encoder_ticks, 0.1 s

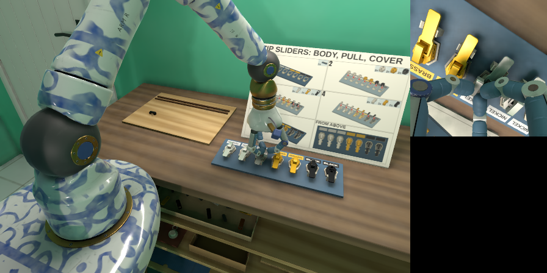R joints 7 39 -32 108 25 35 -143, 445 -265 30, 2 -12 -99, -1 99 -12, 7, tips 0 -15 134, 8 6 132, -7 6 133. Torso joints 515. Base. Camera -166 -344 496, 76 33 -57, 39 -92 -2
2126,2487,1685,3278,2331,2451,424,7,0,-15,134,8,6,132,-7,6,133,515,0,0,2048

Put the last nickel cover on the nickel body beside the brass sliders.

2121,2477,1679,3279,2324,2460,429,0,0,-11,131,7,4,131,-7,4,131,515,0,0,2048
